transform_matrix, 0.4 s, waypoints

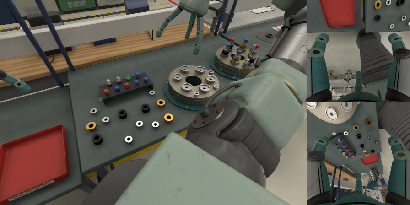R 304 -538 343, 14 25 -96, -16 96 23, 142, tips 0 -82 147, 71 41 147, -71 41 147. L 452 -3 363, 0 0 -100, 0 -100 0, 142, tips 0 82 147, 71 -41 147, -71 -41 147. Base. Head -53 49. Camera 71 -66 591, 40 -53 -75, -80 -60 0
right matrix: -0.977 -0.159 0.143 0.304 -0.119 0.960 0.252 -0.538 -0.178 0.229 -0.957 0.343; gripper: 0.142; thumb: 0.000 -0.082 0.147; index: 0.071 0.041 0.147; middle: -0.071 0.041 0.147
left matrix: 1.000 0.002 -0.002 0.452 0.002 -1.000 0.001 -0.003 -0.002 -0.001 -1.000 0.363; gripper: 0.142; thumb: 0.000 0.082 0.147; index: 0.071 -0.041 0.147; middle: -0.071 -0.041 0.147
base: 0.000 0.000 0.000
head: -0.925 0.849

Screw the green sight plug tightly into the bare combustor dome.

right matrix: -0.887 -0.451 0.100 0.333 -0.393 0.849 0.352 -0.524 -0.244 0.273 -0.931 0.264
left matrix: 1.000 0.002 -0.003 0.452 0.002 -1.000 0.002 -0.003 -0.003 -0.002 -1.000 0.363
